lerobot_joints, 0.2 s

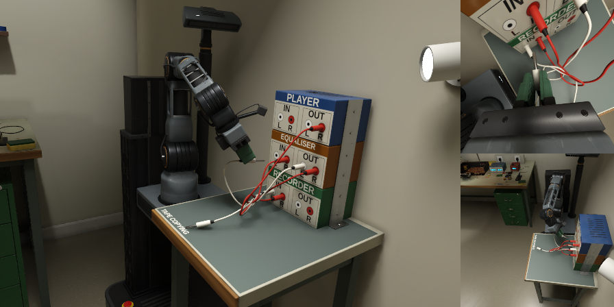R joints 13 -11 118 36 70 -93, 403 31 167, 21 52 -82, 93 -37 1, 13. Torso joints 370. Base. Camera 1087 -536 431, -77 57 -28, 58 81 6
{"j1.pos": 12.6, "j2.pos": -10.7, "j3.pos": 118.1, "j4.pos": 36.4, "j5.pos": 70.3, "j6.pos": -93.2, "grip.pos": 13, "t1.pos": 369.7, "forward.pos": 0.0, "left.pos": 0.0, "turn_left.pos": 0.0}

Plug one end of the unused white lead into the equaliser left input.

{"j1.pos": 9.9, "j2.pos": -5.4, "j3.pos": 112.4, "j4.pos": 35.9, "j5.pos": 77.2, "j6.pos": -102.1, "grip.pos": 0, "t1.pos": 369.7, "forward.pos": 0.0, "left.pos": 0.0, "turn_left.pos": 0.0}
